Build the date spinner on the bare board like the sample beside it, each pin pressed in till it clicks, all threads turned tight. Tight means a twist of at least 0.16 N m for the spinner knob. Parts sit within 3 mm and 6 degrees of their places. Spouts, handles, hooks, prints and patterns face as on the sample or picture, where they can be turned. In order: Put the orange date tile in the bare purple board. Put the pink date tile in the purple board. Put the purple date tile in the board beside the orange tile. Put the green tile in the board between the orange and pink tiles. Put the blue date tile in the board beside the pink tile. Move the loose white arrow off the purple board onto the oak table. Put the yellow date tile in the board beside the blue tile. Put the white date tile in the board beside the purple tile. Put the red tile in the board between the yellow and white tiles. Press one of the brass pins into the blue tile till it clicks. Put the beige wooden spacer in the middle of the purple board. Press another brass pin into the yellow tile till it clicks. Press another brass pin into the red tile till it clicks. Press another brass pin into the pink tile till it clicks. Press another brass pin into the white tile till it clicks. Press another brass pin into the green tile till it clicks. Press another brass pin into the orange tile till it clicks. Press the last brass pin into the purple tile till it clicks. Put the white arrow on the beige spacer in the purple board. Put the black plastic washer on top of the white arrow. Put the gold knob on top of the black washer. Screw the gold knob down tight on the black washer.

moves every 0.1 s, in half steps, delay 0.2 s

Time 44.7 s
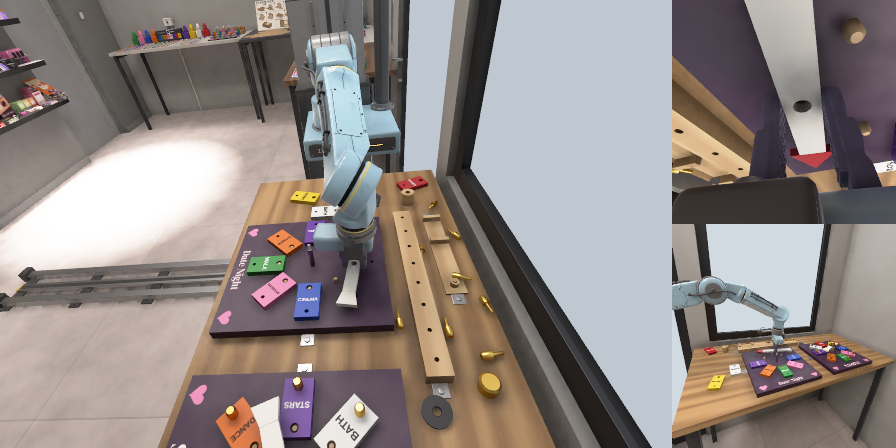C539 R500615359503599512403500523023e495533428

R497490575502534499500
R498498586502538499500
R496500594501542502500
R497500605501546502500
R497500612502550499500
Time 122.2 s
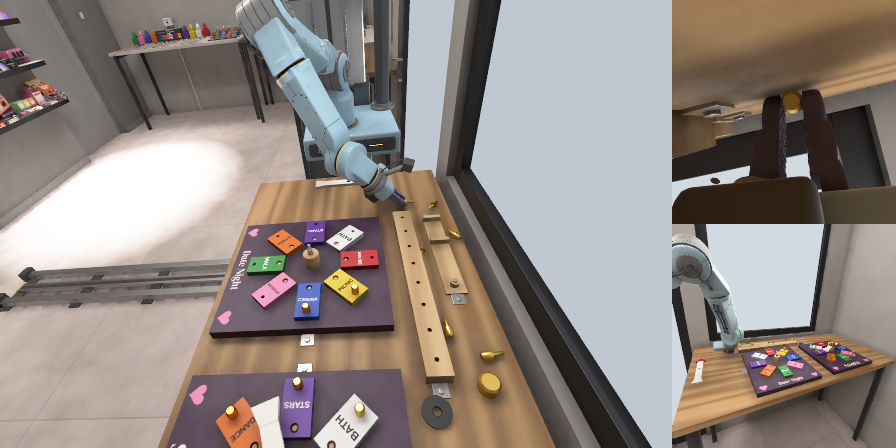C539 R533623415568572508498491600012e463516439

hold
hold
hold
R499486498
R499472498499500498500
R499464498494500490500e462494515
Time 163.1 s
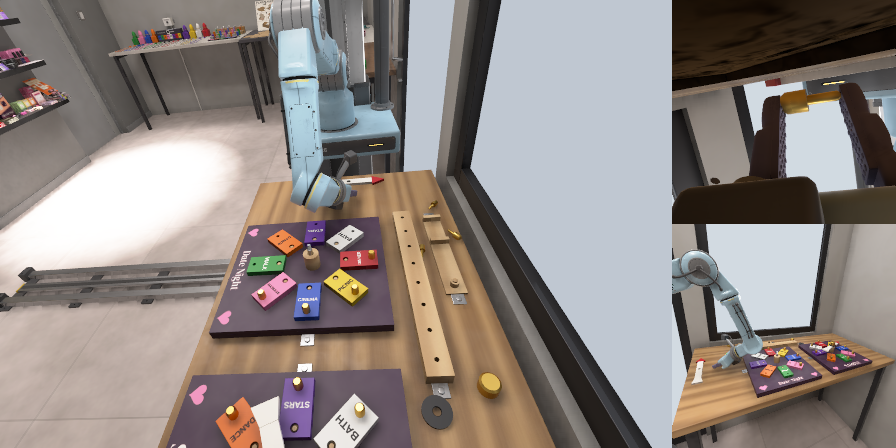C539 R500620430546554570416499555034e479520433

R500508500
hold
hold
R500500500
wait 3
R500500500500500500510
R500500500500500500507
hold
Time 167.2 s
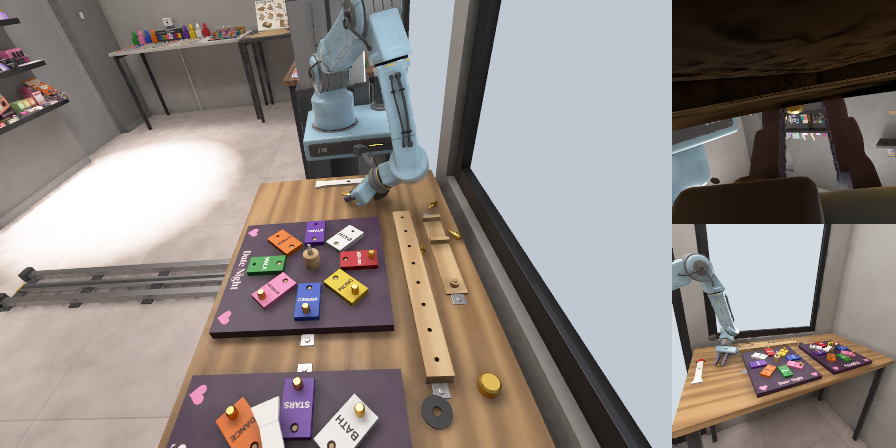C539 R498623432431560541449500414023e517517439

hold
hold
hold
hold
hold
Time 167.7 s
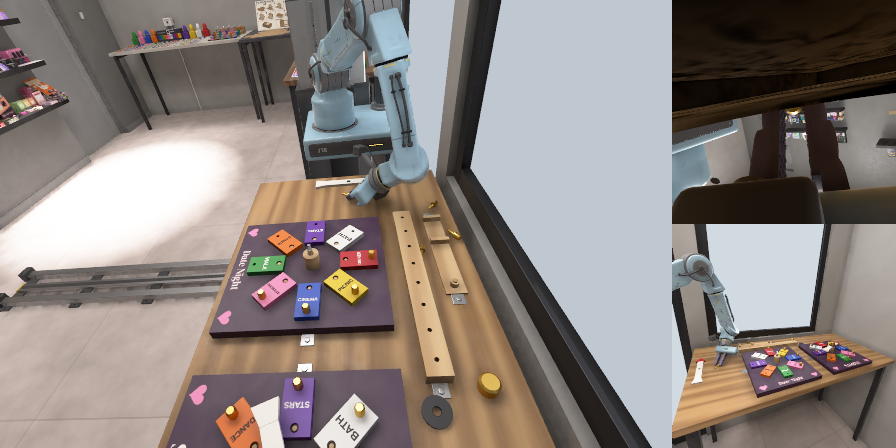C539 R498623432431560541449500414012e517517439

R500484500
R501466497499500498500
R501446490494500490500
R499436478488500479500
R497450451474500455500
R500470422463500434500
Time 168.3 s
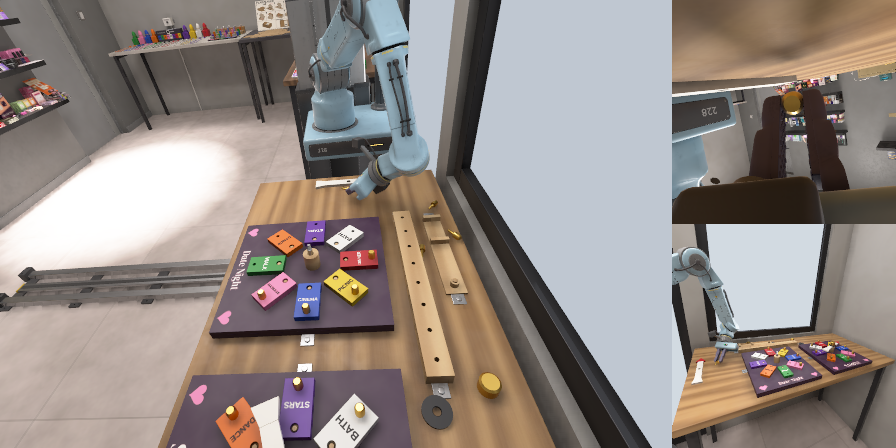C539 R498614430435565539449500414012e512506444

R499484413459500427500
R502494418460498429500
R503496420459498431500
R501494428463500438500
R503494432466500441500e385516508
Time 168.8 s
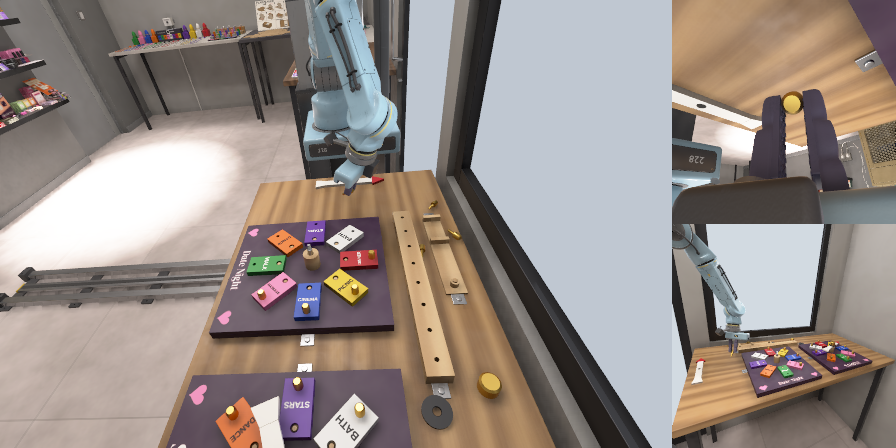C539 R498608410485598510450501413012e482493452

R501494433468500440500e380534504
R501496428466500436500e359560499
R498500432466500441500e354584498
R498510453476500458500e386582498
R501514477487500477500e435560498
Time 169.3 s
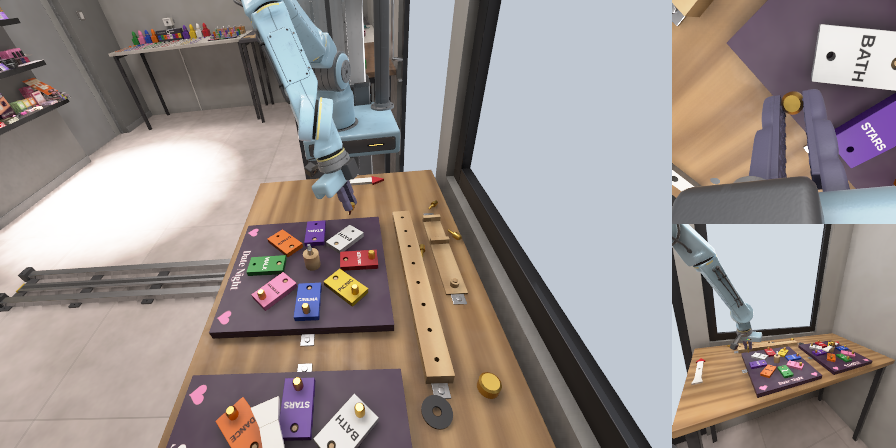C539 R499606393535592482451501413012e455500453

R501510490
hold
hold
R500502500
hold
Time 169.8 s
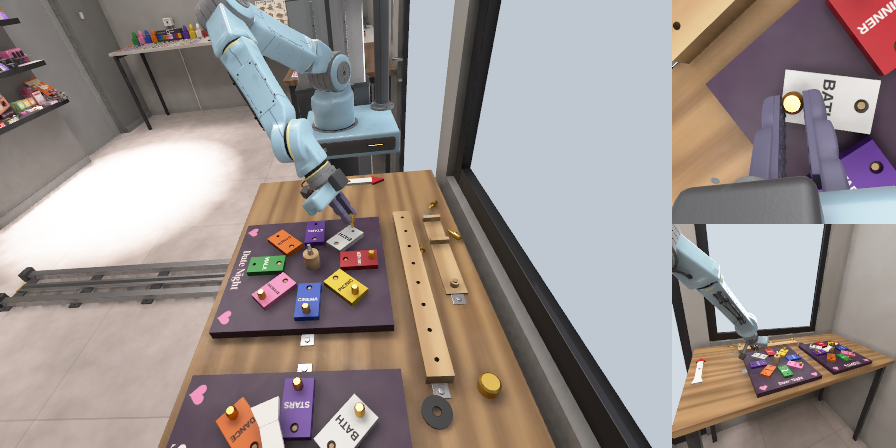C539 R499608386553580471451501413012e439512452

hold
hold
R501502502
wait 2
R499506498
R501512497
R501516497
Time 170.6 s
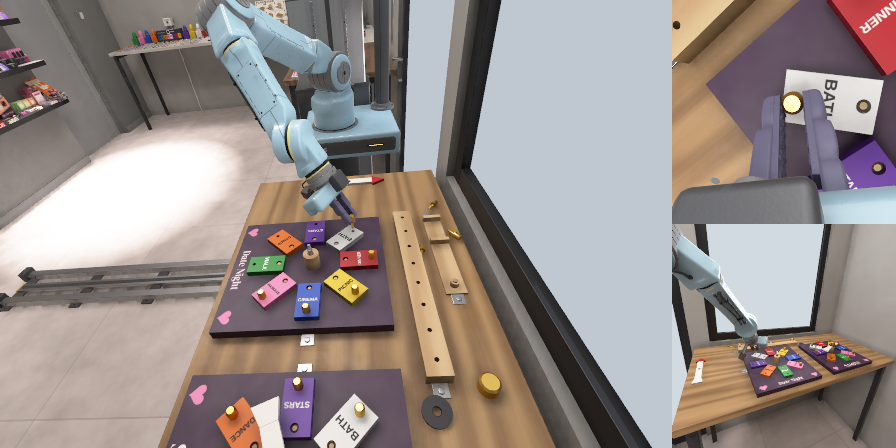C539 R499608386553580471451501413012e439513452

R500518500
R500522500
R500524500
R500526500
R500524500
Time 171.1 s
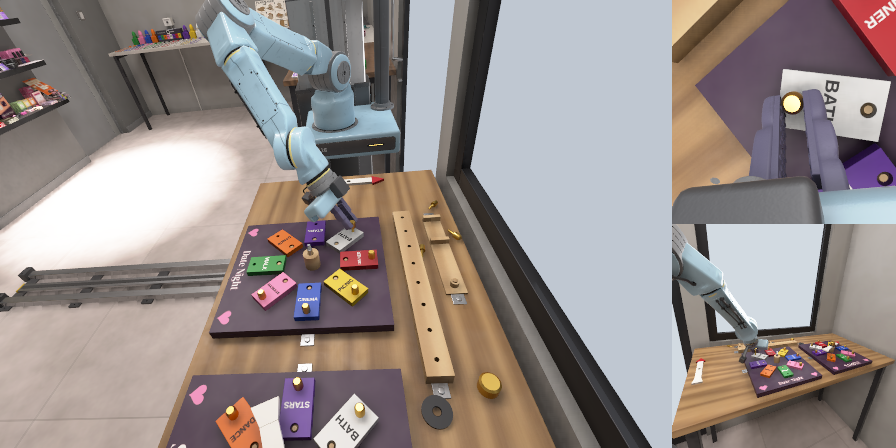C539 R499612386553580471451500413012e439516450

R500522500
hold
hold
R500508500
R500502500501500502510
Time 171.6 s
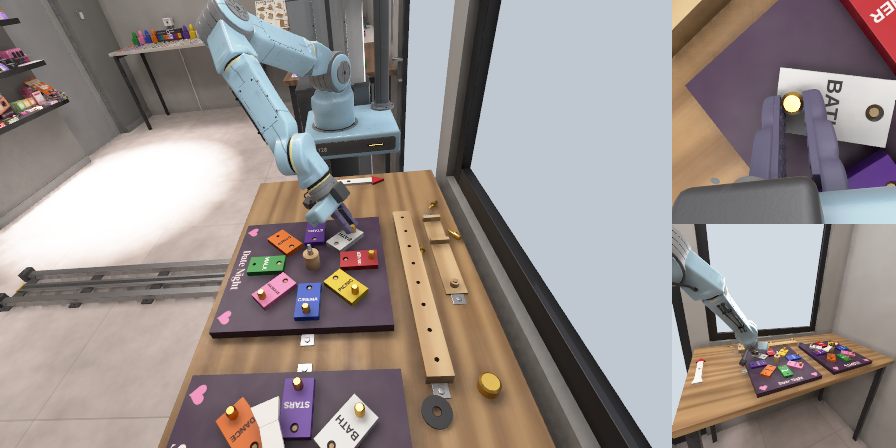C539 R499615386553579471451500413012e438518449

R500502500501500502508
hold
hold
hold
hold
R500486500
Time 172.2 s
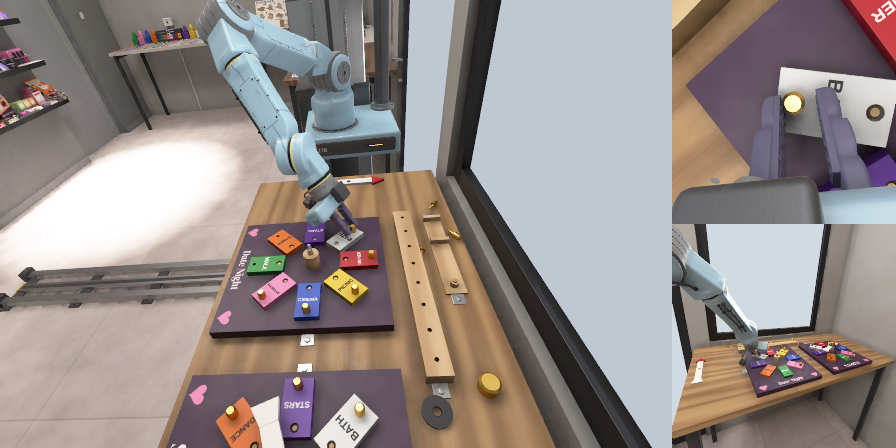C539 R499615386553580471451500413020e438518450

R503468501
R513448499503498505500
R528444496505492513500
R553472488509482525500e594456479
R573506482513476534522e615486456
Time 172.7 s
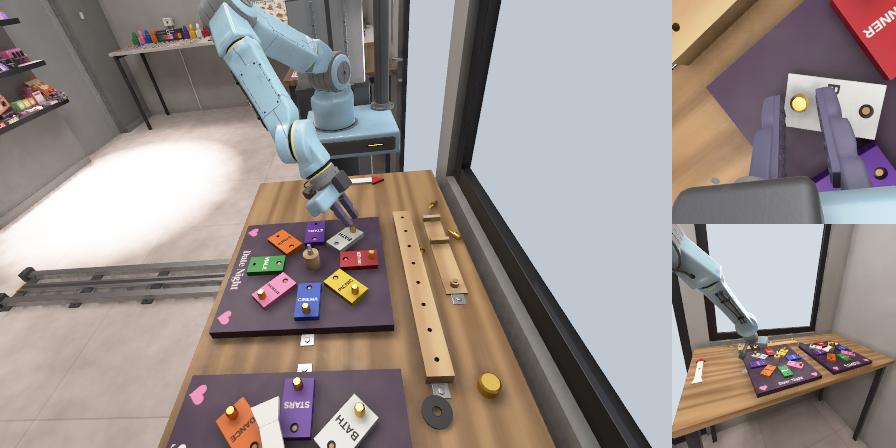C539 R502605385549583474454500411020e445509451

R586528474510470542500e627510444
R594538472509466548500e632532441
R590542472506468547500e632544448
R583538472502470545500e635544463
R564528480499476535500e612536478
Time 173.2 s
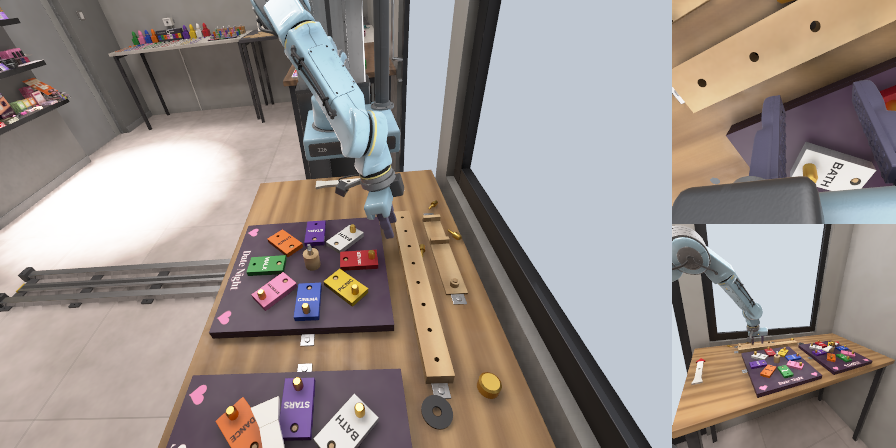C539 R522611379522597491478496403042e472510440

R545520486499484523500e576526489
R520510491500492512500e538516494
Re515506498
hold
R500500500498500501500
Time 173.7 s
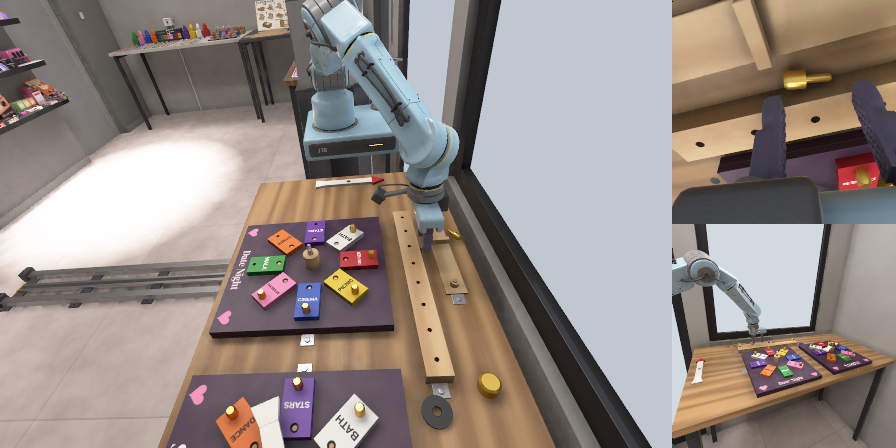C539 R535617375500600494495494400042e496519434

hold
R501500502500500500504
R500500500503500505500
R501498502506500515500
R504500502509500520500
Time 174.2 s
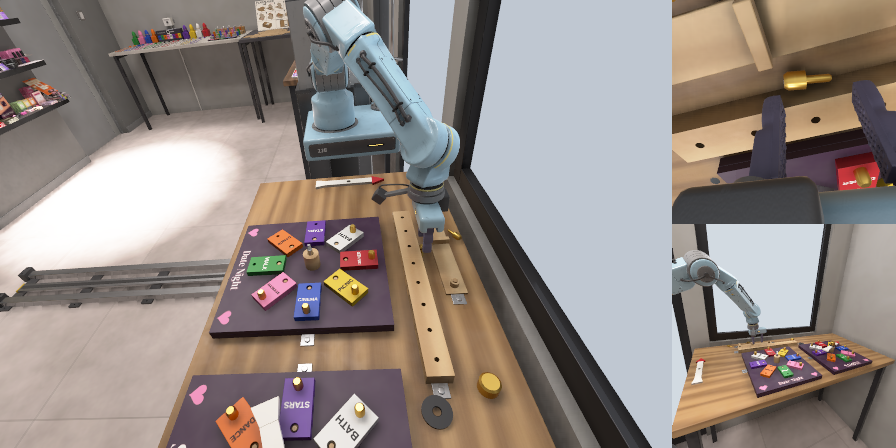C539 R535617375499600494495494400045e497519434

R501500502510500522500
R500500500507500517500
R501500502
hold
hold
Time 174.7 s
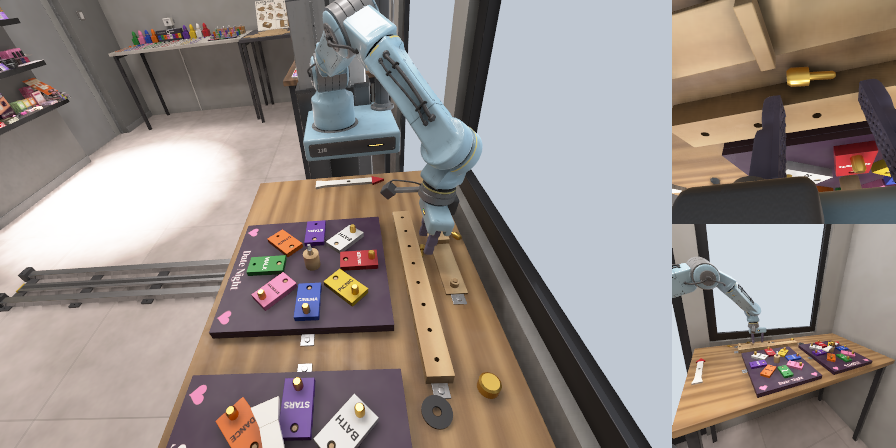C539 R535617375483599501496500400046e506522433

hold
R500506500501500502500
R497516499
R499526498
R499530498
R502526499500498500500
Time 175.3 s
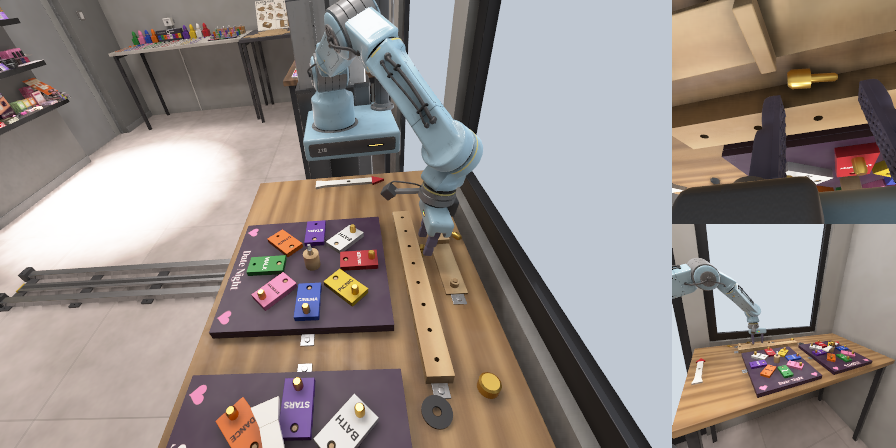C539 R535618375482598501496500400046e507523433

R501518497
R499510498
hold
hold
R500500500500500500478
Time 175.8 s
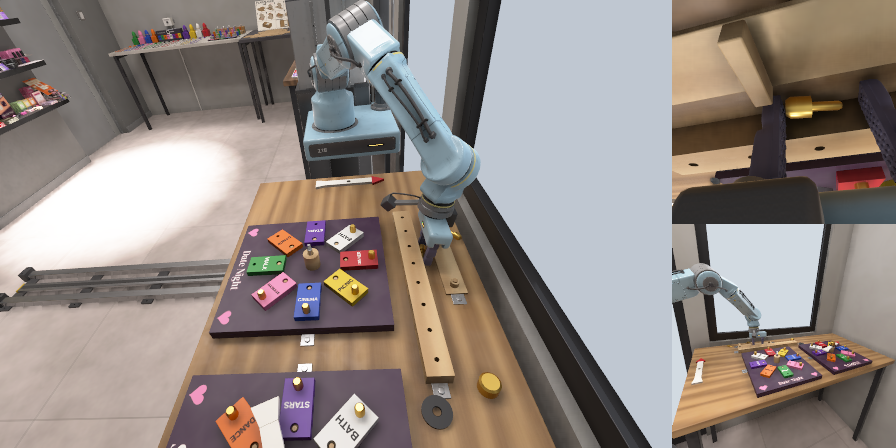C539 R535624375482598501496500400046e508527431

hold
hold
hold
hold
hold
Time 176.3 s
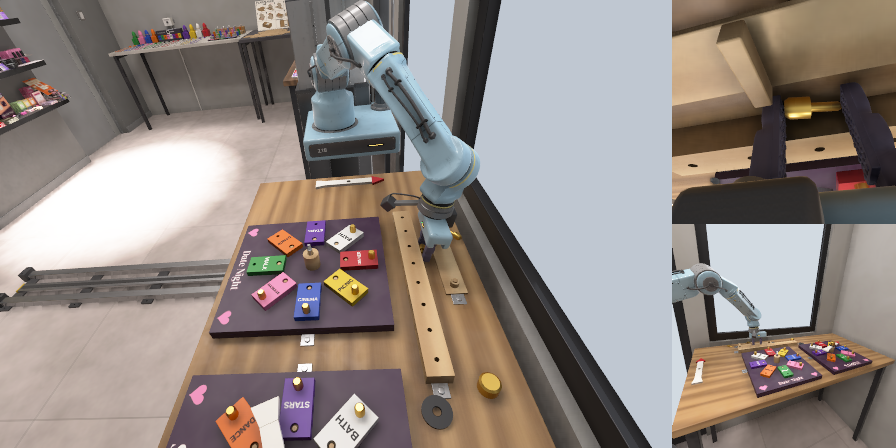C539 R535624375482598501496500400035e508527431

hold
hold
R500486500
R500470500
R500450500500502500500
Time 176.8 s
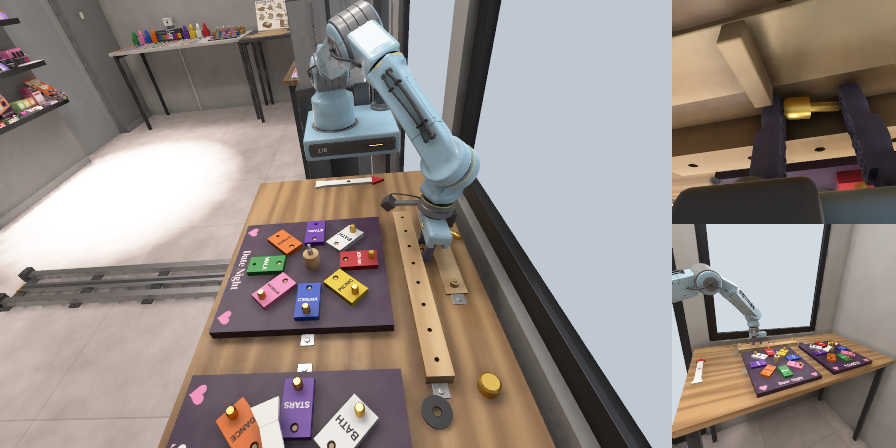C539 R535624375482598501496501400034e508527431

R498438504500504500500
R486434515500516500500
R468440529500534500500e469444522
R445466549500560500500
R430498567502580499500
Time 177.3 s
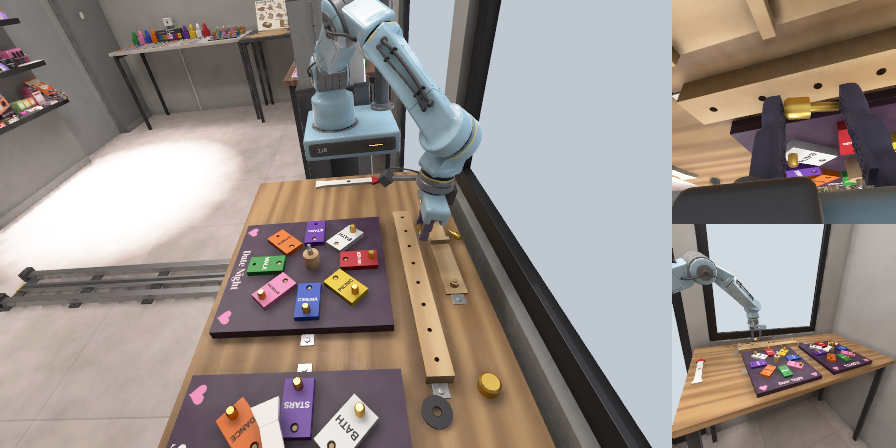C539 R533609377482598502487500401034e506518435

R421514579502590499500
R419518580500592500500
R420520578500592500500
R426522572503588501500
R438530561503574501500
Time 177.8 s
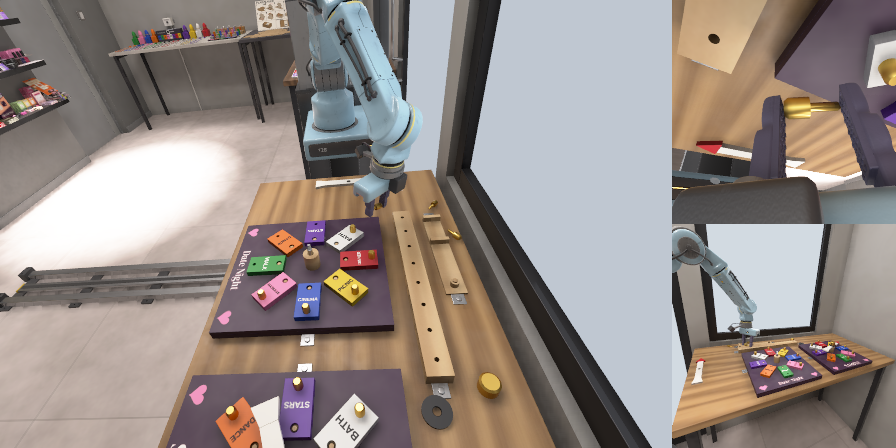C539 R513609397489598514421500439034e494503443

R451540548500558500500
R472542527500532500500
R488534511500512500500
R497518502
R500504500500500500500
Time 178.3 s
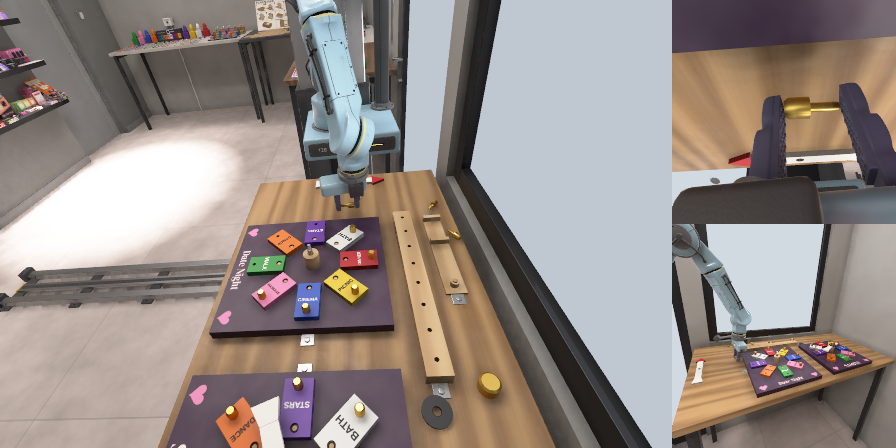C539 R500618410498598518401500488034e486500445

hold
hold
hold
R500504500
R500510500
R500514500
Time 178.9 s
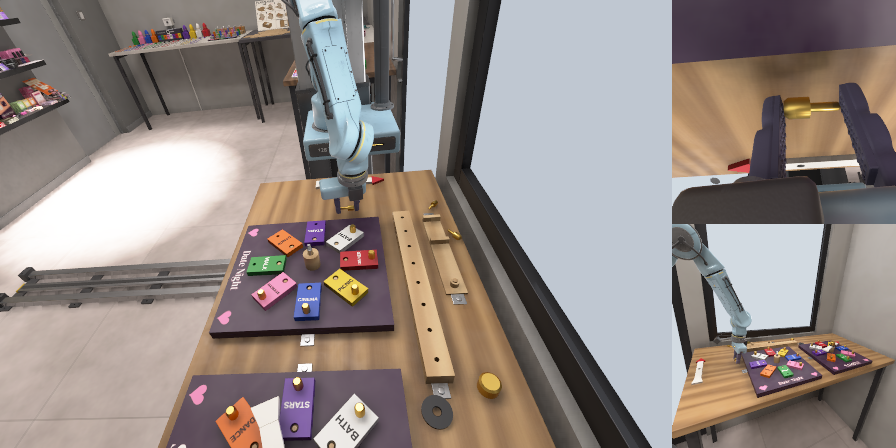C539 R500620410498598518401500488034e486501444

R500514500
R500512500
R500512500
hold
hold
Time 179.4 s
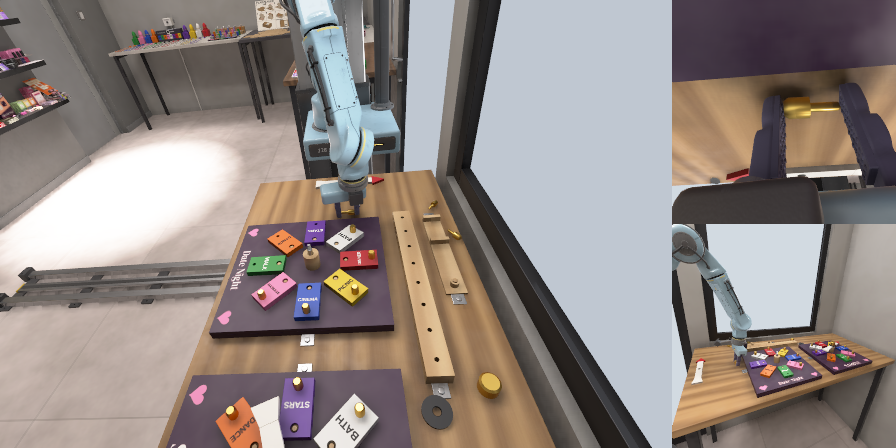C539 R500623410498598518401500488034e486504442

hold
R500500500500500500510
R500500500500500500508
hold
hold
hold
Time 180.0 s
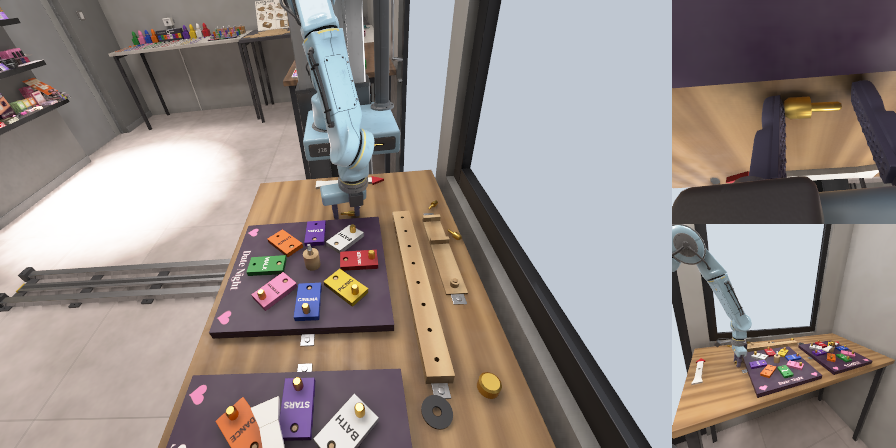C539 R500624410498598518401500488043e486504442

hold
R500482500
R503464501501496502500
R503450505511474503500
R502450508522448506481
R497468511531426514500
R494490513535408521500
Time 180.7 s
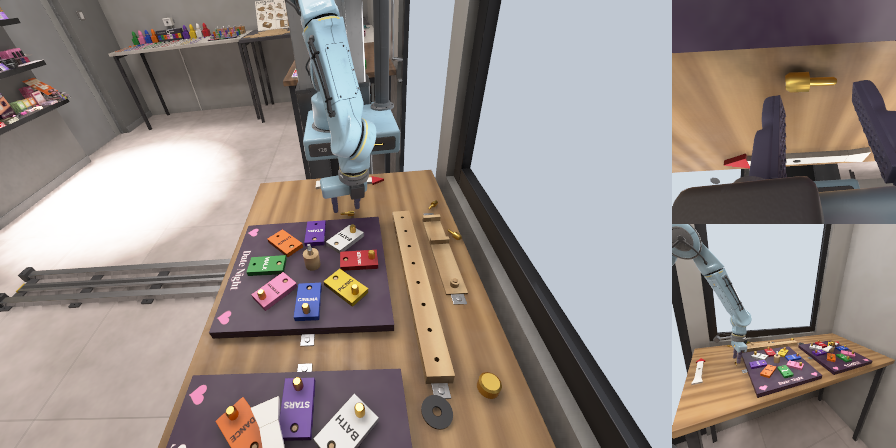C539 R500617410495598521402499480043e487500445

R492502509535402529500
R490504506530398536500
R492504502521402541500
R493508499514408540500
R496516498507434528500e565514509
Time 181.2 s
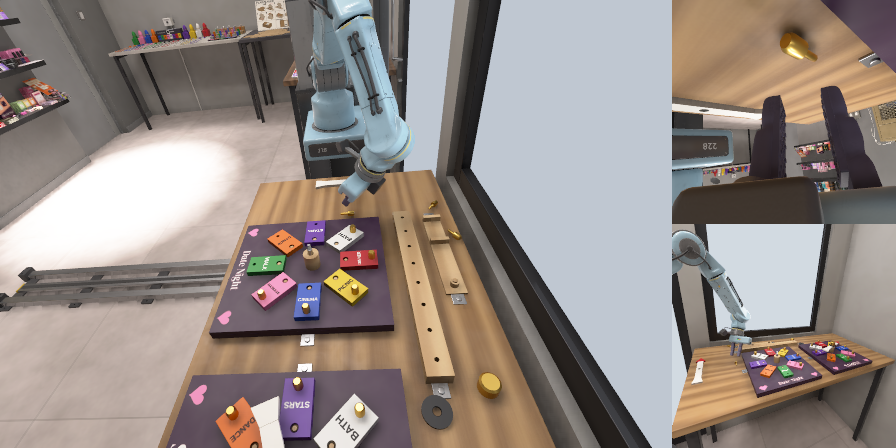C539 R498613413452583527450500413024e502504443

R499520498502462515500e537516500
R497516499499482507500e520512498
Re507504501
hold
R500500500500500500500
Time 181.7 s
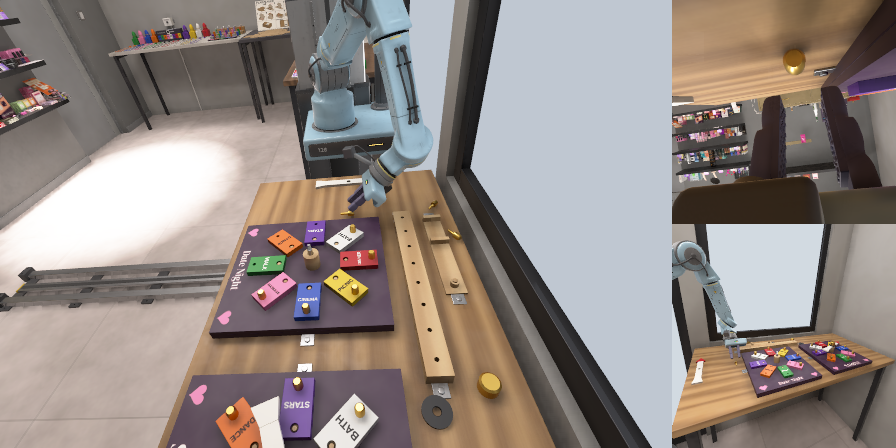C539 R497617413427568499501501400024e517508444

hold
R500504500500504500500
R501510502500508500500
R500520500500508500500
R500526500499506503500
